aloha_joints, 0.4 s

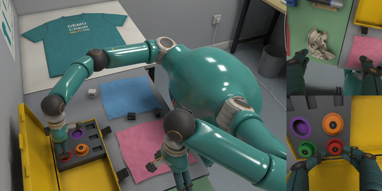R joints 128 36 -79 55 -86 91 146, 662 -51 856, 8 -1 -100, 15 99 1, 41, tips 0 -29 145, 12 29 147, -12 28 146. L joints 149 98 -83 112 -60 109 -39, 415 312 1012, 0 0 -100, 0 -100 0, 126, tips 0 75 145, 12 -74 147, -12 -74 147. Torso joints 310. Base. Camera 657 591 1689, -34 -63 -70, -88 48 0
[2.606, 1.704, -1.453, 1.956, -1.049, 1.897, -0.688, 1.00, 0.000, 0.075, 0.145, 0.012, -0.074, 0.147, -0.012, -0.074, 0.147, 2.236, 0.632, -1.373, 0.968, -1.494, 1.595, 2.550, 0.33, 0.000, -0.029, 0.145, 0.012, 0.029, 0.147, -0.012, 0.028, 0.146, 0.310, 0.000, 0.000, 0.000]

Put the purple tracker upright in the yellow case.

[2.606, 1.703, -1.453, 1.956, -1.049, 1.898, -0.687, 1.00, 0.000, 0.075, 0.145, 0.012, -0.074, 0.147, -0.012, -0.074, 0.147, 2.215, 0.785, -1.336, 1.103, -1.448, 1.616, 2.590, 0.34, 0.000, -0.031, 0.145, 0.012, 0.029, 0.147, -0.012, 0.030, 0.146, 0.310, 0.000, 0.000, 0.000]
